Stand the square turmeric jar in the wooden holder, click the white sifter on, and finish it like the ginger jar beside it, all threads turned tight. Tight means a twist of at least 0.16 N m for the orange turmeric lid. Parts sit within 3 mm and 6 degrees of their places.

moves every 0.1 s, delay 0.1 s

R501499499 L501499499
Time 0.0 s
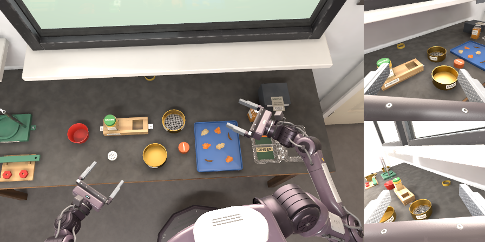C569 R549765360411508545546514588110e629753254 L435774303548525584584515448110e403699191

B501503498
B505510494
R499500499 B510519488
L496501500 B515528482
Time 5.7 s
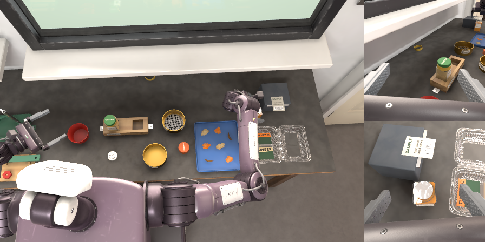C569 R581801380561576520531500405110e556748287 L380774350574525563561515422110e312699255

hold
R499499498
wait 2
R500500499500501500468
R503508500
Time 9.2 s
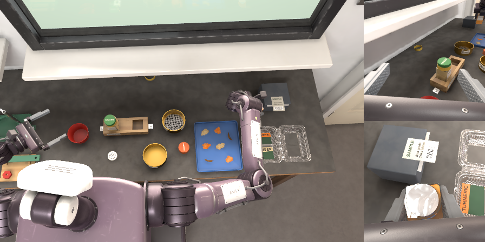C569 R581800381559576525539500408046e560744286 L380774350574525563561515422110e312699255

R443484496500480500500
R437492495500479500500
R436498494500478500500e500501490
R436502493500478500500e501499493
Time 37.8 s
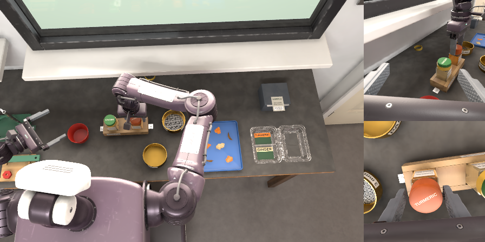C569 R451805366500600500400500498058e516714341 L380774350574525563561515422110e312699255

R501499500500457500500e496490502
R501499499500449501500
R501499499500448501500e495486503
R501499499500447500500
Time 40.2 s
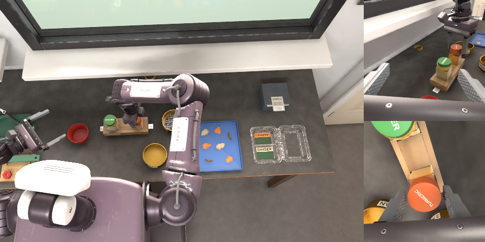C569 R451805367500600500498500600058e506690342 L380774350574525563561515422110e312699255

R501500499500447500500e499500500
R501499499500448500500e497499500
R501499499500451500500
R501499499500470500500
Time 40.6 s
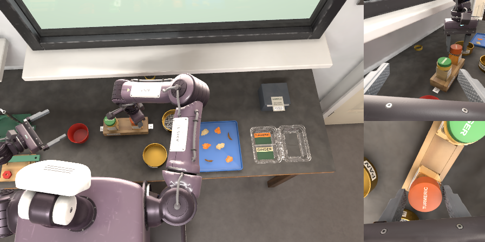C569 R451805366500600500427500568058e505689342 L380774350574525563561515422110e312699255

R501500499500490500500
hold
hold
hold
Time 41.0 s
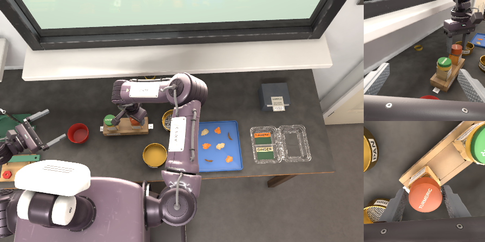C569 R451805367500600500416500554058e504689342 L380774350574525563561515422110e312699255

R501499499
R501498499
R502498499
hold
hold
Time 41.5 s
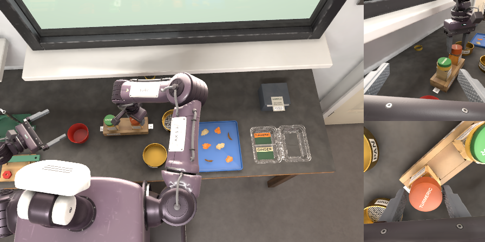C569 R451805366500600500416501554058e505688342 L380774350574525563561515422110e312699255

hold
R501499499500500500484
hold
hold
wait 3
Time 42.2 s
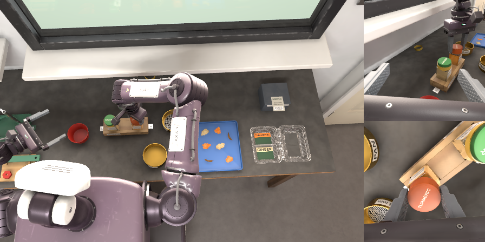C569 R451805367500600500416500554048e505688342 L380774350574525563561515422110e312699255

R501500499500512500500
R501500499500534500493
R501500499500548500504
R501500499501552500500
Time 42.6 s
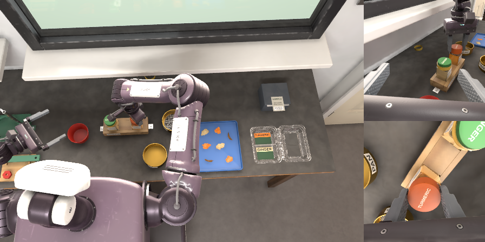C569 R451805366501600499447501585048e507692342 L380774350574525563561515422110e312699255

R501500499501553500500
R502500499501553500500
R502500500501552500500
R502500500501553500500
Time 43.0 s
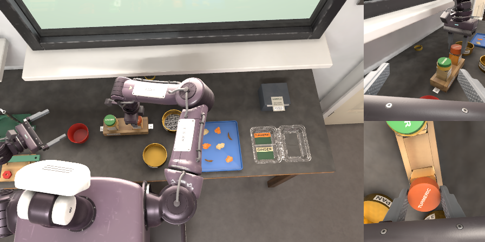C569 R451805366500600499525501597048e511700342 L380774350574525563561515422110e312699255

R502500500501553500500
R502500500501552500500
R502500500501553499500
R502500500501553499500e499511500
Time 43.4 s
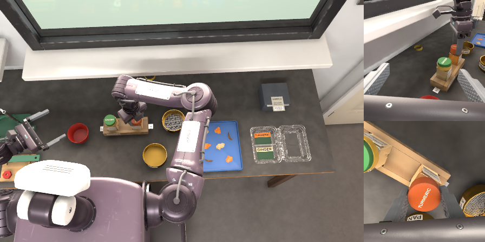C569 R451805366500600499588501548048e514706342 L380774350574525563561515422110e312699255

R502500500501553499500
R502500500501552499500
R503500500500552499500e499504500
R503500500500553499500e497501501
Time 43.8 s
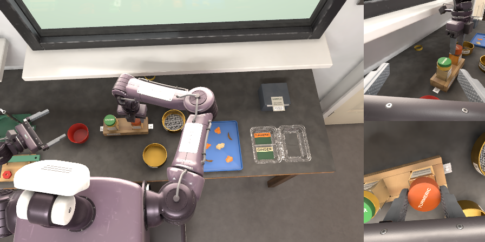C569 R451805366499600499595501470048e516710341 L380774350574525563561515422110e312699255

R503500499500553498500e495499501
R502500499500553499500e496499501
R503500499500553499500e497497501
R503500499500553499500
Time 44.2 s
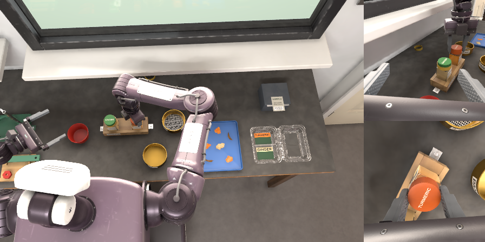C569 R451805366499600500543500410048e516710341 L380774350574525563561515422110e312699255

R502500499500552499500e495503501
R502501499500552499500e496497501
R502501499500552499500e496499501
R502501499500553499500e496500501
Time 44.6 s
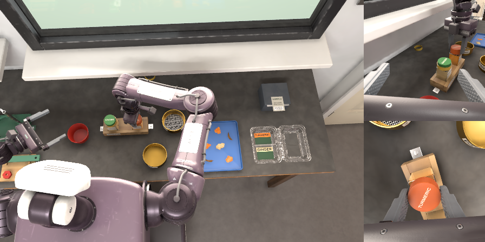C569 R451805366500600499474499404048e515710341 L380774350574525563561515422110e312699255

R502501499500553499500e498500500
R502500499501552499500e496501501
R502500499501552499500
R503500500501553499500e500509499
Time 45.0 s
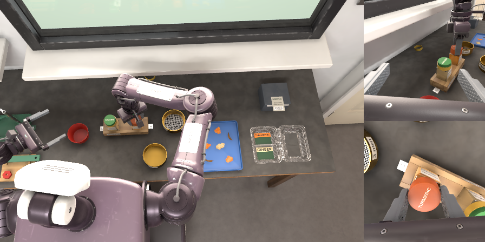C569 R451805366500600500408500462048e515711341 L380774350574525563561515422110e312699255

R503500500500541500510
R503500500500519499500
hold
R501500499501500499500
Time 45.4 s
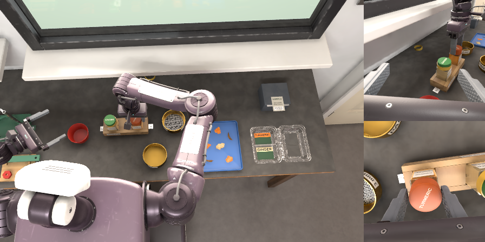C569 R451806367500600499400500499058e516714341 L380774350574525563561515422110e312699255

hold
hold
R501499499500487500500
R501499499500466501500
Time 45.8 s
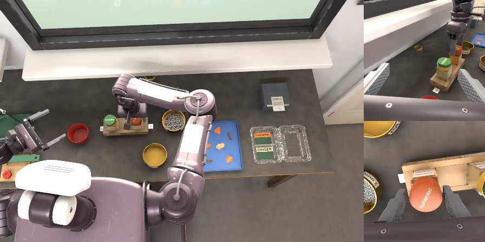C569 R451806367501600500400501491058e516713341 L380774350574525563561515422110e312699255

R500499499500452501500e497487502
R501500499500448500500
R501499499500448500500
R501499499500447500500
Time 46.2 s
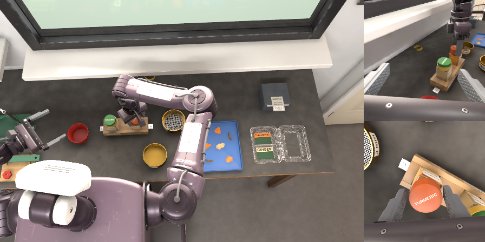C569 R451806367500600500435500424058e514708342 L380774350574525563561515422110e312699255

R501499499500447500500e492486503
R501499499500448500500
R501499499500448500500
R501500499500447500500e491486501
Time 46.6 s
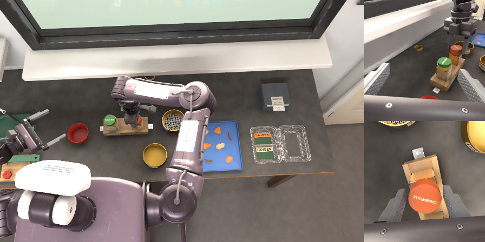C569 R451806366501600500511500401058e512702342 L380774350574525563561515422110e312699255

R501499499500447501500
R501499499500448501500
R501499499500448500500e488486501
R501499499500447500500
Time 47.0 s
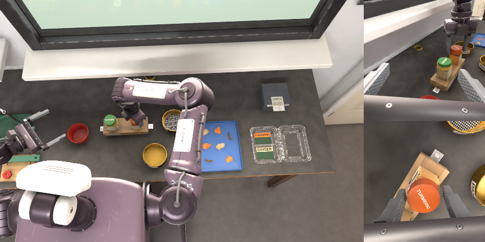C569 R451806366500600499580499440058e509695343 L380773350574525563561515422110e312699255

R501499500500447500500
R501500498500447500500
R501499499500448501500e496493499
R501499499500448501500e500501500
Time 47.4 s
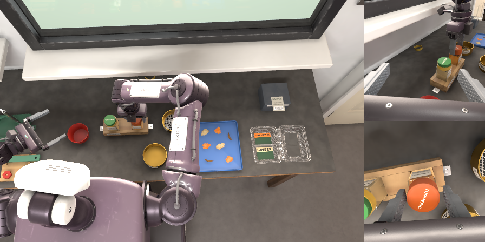C569 R451806366500600500599500517058e505690342 L380774350574525563561515422110e312699255

R502499499500448500500e501506501
R502500499500447500500
R501500499500447501500e498500500
R500499499500448501500e502503500
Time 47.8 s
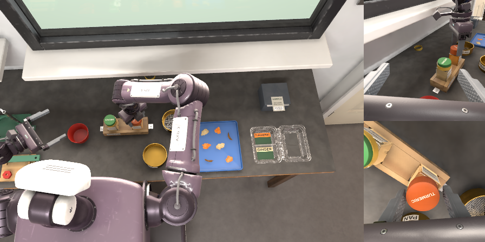C569 R451806367500600500555500583058e506690342 L380774350574525563561515422110e312699255

R501499499500448500500e499500500
R501499499500447500500e498499500
R501500499500447500500e499505501
R501500499500448500500
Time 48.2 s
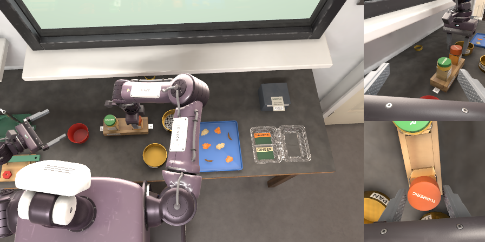C569 R451806366500600500478500597058e506691342 L380774350574525563561515422110e312699255

R501499499500448500500e499499500
R501499499500447500500
R501500499500459500484
R501499499500481500500
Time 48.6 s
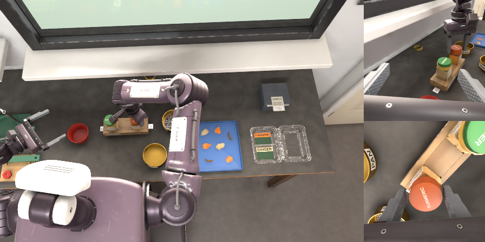C569 R451806367500600500421500561058e505690342 L380774350574525563561515422110e312699255

R501499499
hold
hold
hold
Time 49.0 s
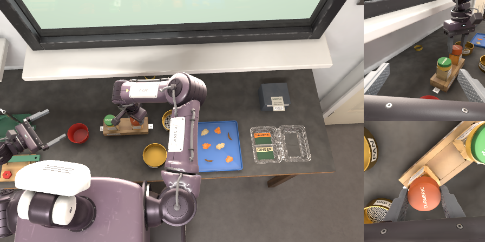C569 R451805367500600500416500554048e504688342 L380774350574525563561515422110e312699255

hold
R501500498500500500493
R501500498500512500504
R501500498500533500500
R501500499500546501500
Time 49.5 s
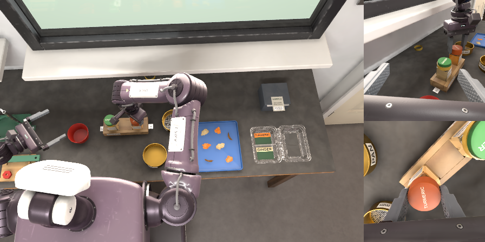C569 R451805367501600500431501572048e505690342 L380774350574525563561515422110e312699255

R502500499500550501500
R501500499500551500500
R501500499500551500500
R501500499501551500500
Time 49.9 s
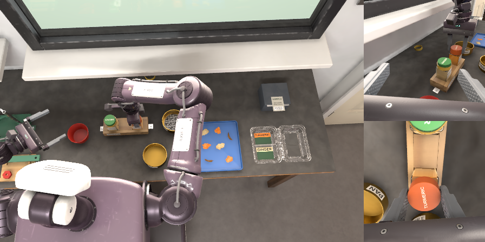C569 R451806366500600499502501600048e510697343 L380774350574525563561515422110e312699255

R502500500501551500500
R502500500500551500500
R502500500500551500500
R502500500501551499500
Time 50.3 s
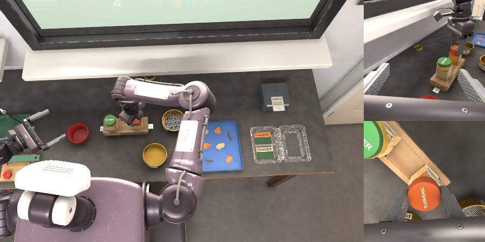C569 R451806366499600499572501569048e513704342 L380774350574525563561515422110e312699255

R502500500501551499500e500511500
R503500500501551499500
R503500500501551499500
R503500500500546499500
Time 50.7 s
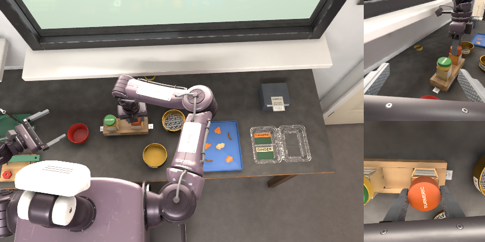C569 R451806366499600500600501508048e515708342 L380774350574525563561515422110e312699255

R503500500500538499500e497506500
R503500500500530499500e496497501
R503500499500524499500
R503500499500517499500
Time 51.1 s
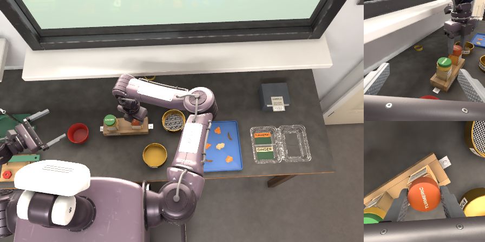C569 R451806367499600500588501452049e516711341 L380774350574525563561515422110e312699255

R503500499500508499500
hold
hold
R501499499500500500500
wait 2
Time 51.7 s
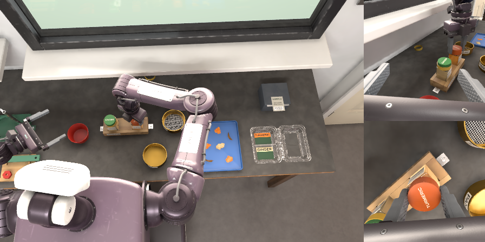C569 R450806366499600500584501446048e515711341 L380774350574525563561515422110e312699255

hold
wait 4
R501499499500500500527
hold
hold
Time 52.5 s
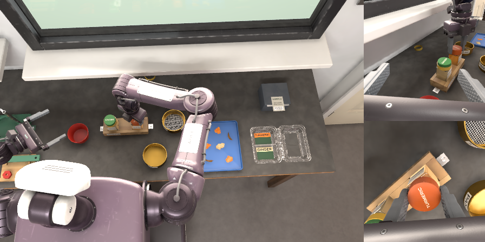C569 R450806366499600500585500447048e515711341 L380774350574525563561515422110e312699255

hold
hold
hold
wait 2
R503490499500501499500e498491501
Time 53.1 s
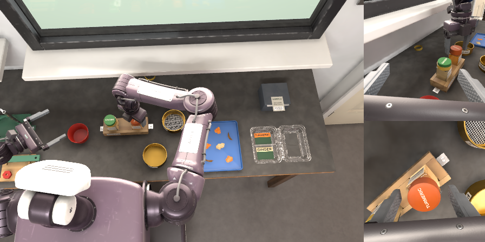C569 R450806366499600500585500447075e515711341 L380774350574525563561515422110e312699255

R504480499e500479501
R506471500e503470501
R510464500501499500500e504463498
R516457501504497500500e512454493
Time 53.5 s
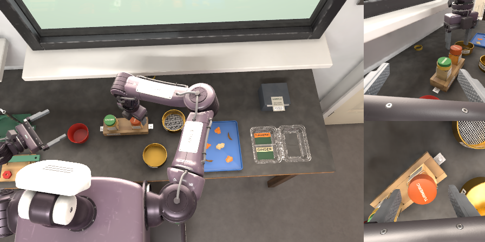C569 R452796367500600500584500446075e517698341 L380774350574525563561515422110e312699255

R524453502506495500500e519454487
R534453504509492499500e531461480
R541456506512489499500
R547463508513487498500
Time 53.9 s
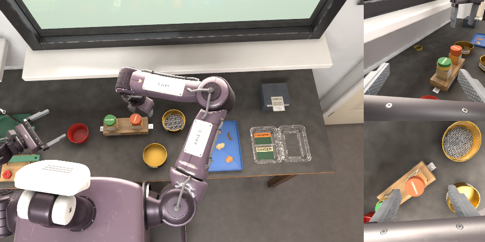C569 R464776369500599512589505455075e532681332 L380774350574525563561515422110e312699255

R550473511514487498500
R548494515514487498500
R542516519514487498500
R522537520514487499500
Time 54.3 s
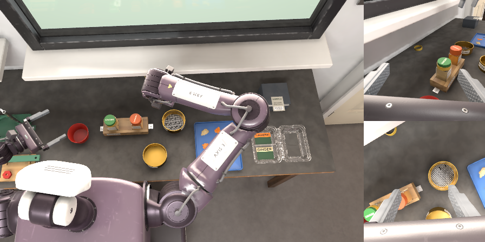C569 R485769375498594533597511476075e551683319 L380774350574525563561515422110e312699255

R500550520515487499500
R486554519515487498500
R479552519514487498500e491535516
R477550520514487499500e490539515
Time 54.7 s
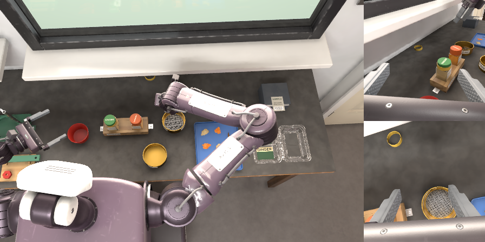C569 R486787383492587549599511496075e552693320 L380774350573525563561515422110e312699255

R476549522514488500500e487541514
R476547527514488500500e482545513
R477543532513488500500e475540515
R480535537512489500500e471534515
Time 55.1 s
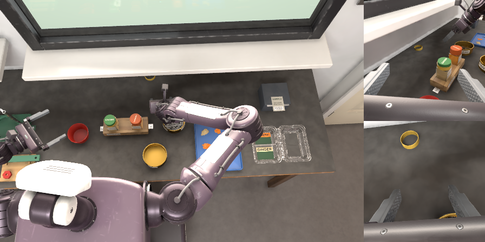C569 R474812396482574565598507519075e543714328 L380774350573525563561515422110e312699255

R483526541512490500500e470529513
R488516540510491500500e474523510
R492508536509492500500e479522505
R495502531508493501500e484518502
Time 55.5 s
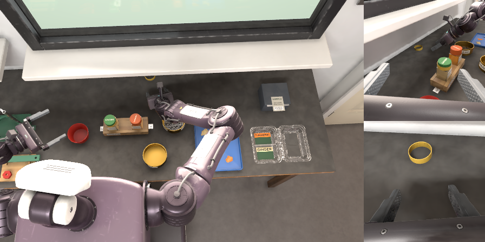C569 R469822414473564572594502533075e533725332 L380774350573525563561515422110e312699255

R497500524506494501500
R498498513
R499498503
hold
